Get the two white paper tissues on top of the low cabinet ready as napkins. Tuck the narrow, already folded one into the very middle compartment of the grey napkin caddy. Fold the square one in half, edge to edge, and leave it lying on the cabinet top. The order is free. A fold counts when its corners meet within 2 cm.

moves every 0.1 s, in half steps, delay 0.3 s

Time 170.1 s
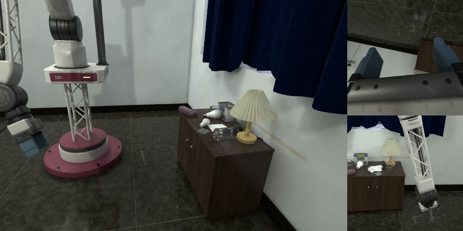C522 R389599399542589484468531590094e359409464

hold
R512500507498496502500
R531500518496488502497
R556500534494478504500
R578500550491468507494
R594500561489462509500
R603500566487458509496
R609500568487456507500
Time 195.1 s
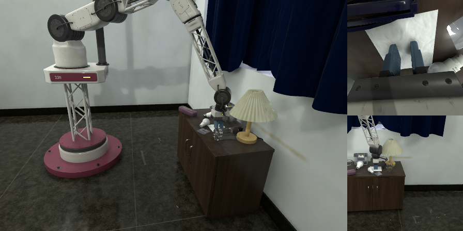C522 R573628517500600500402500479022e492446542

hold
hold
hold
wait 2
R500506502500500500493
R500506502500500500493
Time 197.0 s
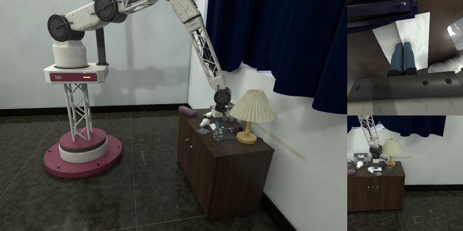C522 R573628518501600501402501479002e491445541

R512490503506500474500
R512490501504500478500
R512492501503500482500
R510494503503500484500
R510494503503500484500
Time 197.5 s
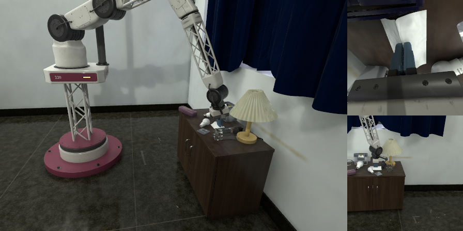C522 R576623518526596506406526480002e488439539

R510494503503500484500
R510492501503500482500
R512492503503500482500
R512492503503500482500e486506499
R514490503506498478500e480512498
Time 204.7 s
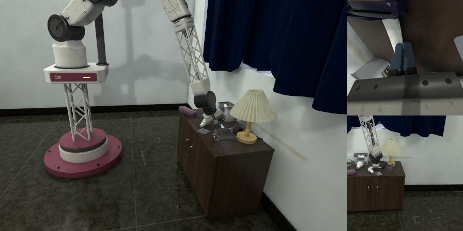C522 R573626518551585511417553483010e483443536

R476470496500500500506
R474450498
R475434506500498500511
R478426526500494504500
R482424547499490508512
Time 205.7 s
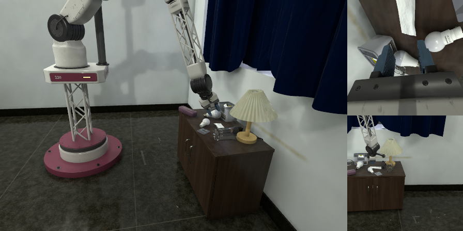C522 R565602528546588514416548475050e474416544

R493436568499484510504
R494450552499488508500
R495466534500492506500
R499484518500496504500
R502494506500498502500
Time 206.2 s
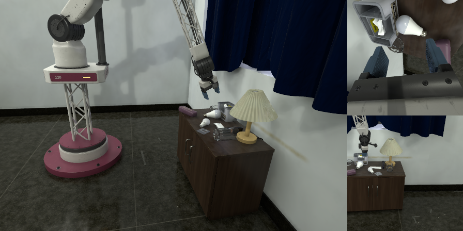C522 R563585545536592519416540463070e470402555

hold
hold
hold
hold
R500500500
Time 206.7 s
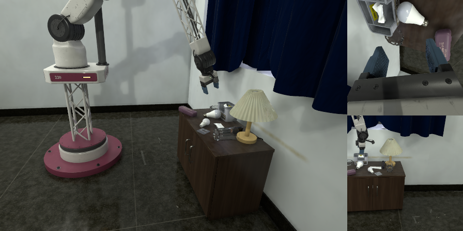C522 R562580550532593519417537459070e469399558

hold
hold
hold
hold
hold
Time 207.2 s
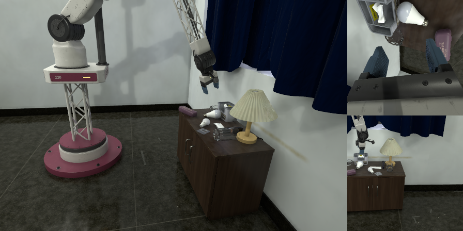C522 R562580550532593519417537459070e469399558

hold
hold
hold
hold
hold
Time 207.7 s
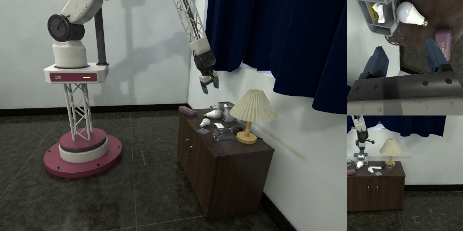C522 R562580550532593519417537459070e469399558

done
